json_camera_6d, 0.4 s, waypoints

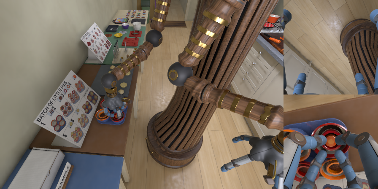R -170 124 953, 1 70 72, -87 37 -34, 33, tips 0 -26 179, 26 0 179, 0 26 179, -26 0 179. L 440 287 573, 1 70 72, -100 8 -6, 195, tips 0 110 179, 110 0 179, 0 -110 179, -110 0 179. Base. Camera 841, -1 -70 -72
{"right": {"position": [-0.170, 0.124, 0.953], "rotation": [0.497, 0.618, -0.610, -0.868, 0.365, -0.337], "gripper": 0.033, "thumb": [0.000, -0.026, 0.179], "index": [0.026, 0.000, 0.179], "middle": [0.000, 0.026, 0.179], "ring": [-0.026, 0.000, 0.179]}, "left": {"position": [0.440, 0.287, 0.573], "rotation": [0.096, 0.714, -0.693, -0.995, 0.077, -0.058], "gripper": 0.195, "thumb": [0.000, 0.110, 0.179], "index": [0.110, 0.000, 0.179], "middle": [0.000, -0.110, 0.179], "ring": [-0.110, 0.000, 0.179]}, "base": [0.000, 0.000, 0.000]}

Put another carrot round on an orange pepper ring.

{"right": {"position": [-0.177, 0.075, 0.976], "rotation": [0.489, 0.621, -0.612, -0.872, 0.360, -0.332], "gripper": 0.045, "thumb": [0.000, -0.032, 0.179], "index": [0.032, 0.000, 0.179], "middle": [0.000, 0.032, 0.179], "ring": [-0.033, 0.000, 0.179]}, "left": {"position": [0.440, 0.288, 0.573], "rotation": [0.095, 0.713, -0.694, -0.995, 0.077, -0.057], "gripper": 0.195, "thumb": [0.000, 0.110, 0.179], "index": [0.110, 0.000, 0.179], "middle": [0.000, -0.110, 0.179], "ring": [-0.110, 0.000, 0.179]}, "base": [0.000, 0.000, 0.000]}
